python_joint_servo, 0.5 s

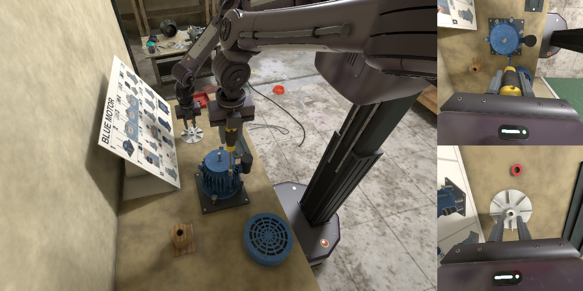R joints 74 36 -122 57 -48 9 30, 534 -337 64, 1 1 -100, -100 1 -1, 26. L joints 117 20 -117 104 -66 21 80, 451 55 359, -1 -1 -100, -100 6 1, 32. Torso joints 912. Base. Camera 577 473 821, -14 -65 -75, -97 25 -3
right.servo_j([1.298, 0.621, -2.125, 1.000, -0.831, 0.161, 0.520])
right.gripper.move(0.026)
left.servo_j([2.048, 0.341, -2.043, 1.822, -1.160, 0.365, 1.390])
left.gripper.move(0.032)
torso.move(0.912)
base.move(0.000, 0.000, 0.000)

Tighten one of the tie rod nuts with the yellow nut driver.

right.servo_j([1.300, 0.622, -2.125, 1.002, -0.834, 0.160, 0.520])
left.servo_j([2.183, 0.265, -2.209, 1.855, -0.979, 0.455, 0.277])
left.gripper.move(0.000)
torso.move(0.911)
